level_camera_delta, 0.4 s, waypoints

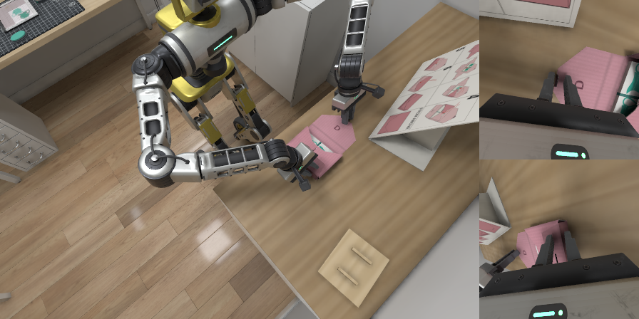R 172 723 260, 59 80 7, -63 52 -58, 22. L 325 740 454, 22 94 -26, -74 0 -67, 19. Base. Camera 759, -7 92 38, 100 8 0

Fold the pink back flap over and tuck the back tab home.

R500501500500500500499 L504501503500500500485 B500500500
